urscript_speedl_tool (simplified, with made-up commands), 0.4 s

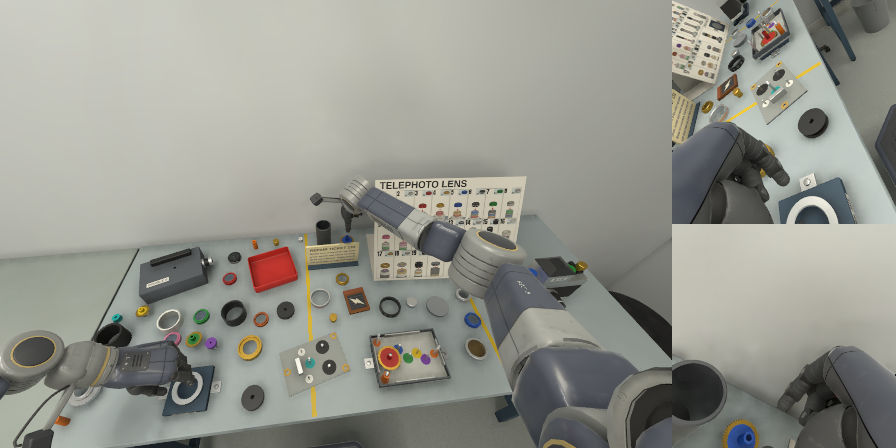R 38 606 607, 0 100 0, 0 0 100, 20, tips 15 22 124, 15 71 126, 6 44 74, -10 40 66, -21 39 59. L -320 613 152, 4 100 0, -96 4 -29, 21, tips 15 -21 124, 15 -72 126, 7 -43 74, -10 -41 66, -21 -39 59. Base. Camera 702, 0 71 71, 100 0 0

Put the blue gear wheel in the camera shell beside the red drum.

right: speedl(in_tool([-0.001, 0.001, 0.089, 0.01, 0.00, 0.01]), a=5)
right: rq_move(203)
right: set_thumb([0.000, 0.000, 0.000])
right: set_index([0.000, 0.000, 0.000])
right: set_middle([0.000, 0.000, 0.000])
right: set_ring([0.000, 0.000, 0.000])
right: set_little([0.000, 0.000, 0.000])
left: speedl(in_tool([-0.032, 0.279, 0.008, -0.04, -0.02, 0.02]), a=5)
left: rq_move(197)
left: set_thumb([0.000, 0.000, 0.000])
left: set_index([0.000, 0.000, 0.000])
left: set_middle([0.000, 0.000, 0.000])
left: set_ring([0.000, 0.000, 0.000])
left: set_little([0.000, 0.000, 0.000])
set_base([0.000, 0.000, 0.000])
